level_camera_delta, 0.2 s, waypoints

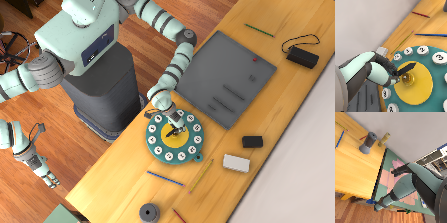R -396 937 170, 1 100 0, 54 0 -84, 81, tips 13 -10 103, 18 89 104, 3 90 105. L 43 1089 381, 0 100 -1, -80 0 60, 13, tips 12 -25 104, 20 -50 106, 6 -51 105. Base. Camera 1198, 1 92 39, 100 -1 0

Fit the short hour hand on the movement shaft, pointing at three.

R500500500 L497504496500494500487t501492498i499504499m500503499 B500500500
